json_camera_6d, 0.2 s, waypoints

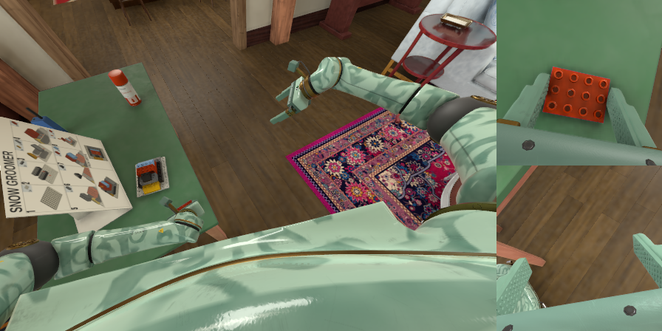R 107 -209 642, -63 23 75, 24 -85 47, 110. L -241 166 671, -35 -2 94, 80 -52 28, 62. Base. Camera 686, 0 -48 -88
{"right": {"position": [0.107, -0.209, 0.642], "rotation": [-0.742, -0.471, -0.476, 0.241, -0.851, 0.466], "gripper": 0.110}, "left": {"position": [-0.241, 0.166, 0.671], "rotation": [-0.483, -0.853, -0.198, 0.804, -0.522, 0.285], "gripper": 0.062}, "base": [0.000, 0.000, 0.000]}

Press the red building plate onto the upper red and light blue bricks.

{"right": {"position": [0.107, -0.210, 0.642], "rotation": [-0.742, -0.471, -0.476, 0.241, -0.851, 0.466], "gripper": 0.110}, "left": {"position": [-0.240, 0.165, 0.667], "rotation": [-0.484, -0.853, -0.198, 0.804, -0.522, 0.284], "gripper": 0.052}, "base": [0.000, 0.000, 0.000]}
